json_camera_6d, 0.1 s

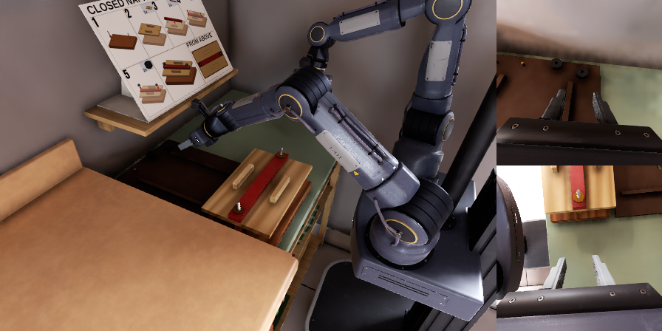R 175 -169 1030, -18 92 34, -88 -30 36, 44. L -204 -78 1100, -70 29 65, 44 -54 71, 46. Base. Camera 680, 1 -79 -61
{"right": {"position": [0.175, -0.169, 1.030], "rotation": [-0.433, 0.235, -0.870, -0.884, -0.299, 0.359], "gripper": 0.044}, "left": {"position": [-0.204, -0.078, 1.100], "rotation": [-0.559, -0.789, -0.255, 0.443, -0.545, 0.712], "gripper": 0.046}, "base": [0.000, 0.000, 0.000]}

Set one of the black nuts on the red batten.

{"right": {"position": [0.175, -0.169, 1.030], "rotation": [-0.433, 0.235, -0.870, -0.884, -0.298, 0.359], "gripper": 0.044}, "left": {"position": [-0.215, -0.073, 1.116], "rotation": [-0.551, -0.794, -0.257, 0.443, -0.539, 0.716], "gripper": 0.046}, "base": [0.000, 0.000, 0.000]}
